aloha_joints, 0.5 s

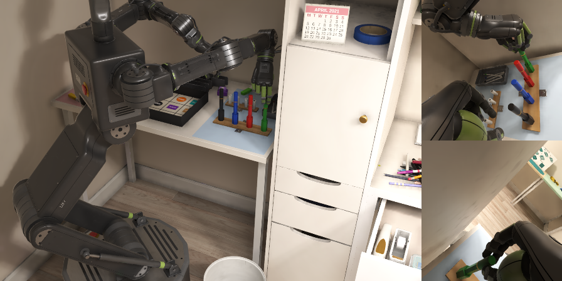R joints 95 -4 -117 31 -76 115 -21, 559 -132 140, -1 0 -100, -63 -78 0, 7, tips 14 36 124, 24 58 125, 6 57 125, -10 42 56, -22 41 51. L joints 95 37 -89 123 61 -77 70, 437 52 193, 0 -1 -100, -94 34 0, 8, tips 15 -30 125, 15 -64 126, 6 -43 74, -10 -40 66, -22 -40 59. Torso joints 351. Base. Camera -402 -1419 1006, 41 73 -55, 87 -49 0
[1.650, 0.643, -1.547, 2.153, 1.062, -1.344, 1.229, 0.08, 0.015, -0.030, 0.125, 0.015, -0.064, 0.126, 0.006, -0.043, 0.074, -0.010, -0.040, 0.066, -0.022, -0.040, 0.059, 1.657, -0.072, -2.048, 0.542, -1.331, 2.015, -0.374, 0.07, 0.014, 0.036, 0.124, 0.024, 0.058, 0.125, 0.006, 0.057, 0.125, -0.010, 0.042, 0.056, -0.022, 0.041, 0.051, 0.351, 0.000, 0.000, 0.000]

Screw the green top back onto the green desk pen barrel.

[1.650, 0.644, -1.547, 2.152, 1.062, -1.344, 1.229, 0.08, 0.015, -0.030, 0.125, 0.015, -0.063, 0.126, 0.006, -0.043, 0.074, -0.010, -0.041, 0.066, -0.021, -0.040, 0.059, 1.796, 0.099, -2.082, 1.114, -1.526, 1.774, -0.638, 0.23, 0.014, 0.028, 0.124, 0.024, 0.066, 0.125, 0.006, 0.066, 0.125, -0.010, 0.041, 0.060, -0.022, 0.040, 0.054, 0.351, 0.000, 0.000, 0.000]
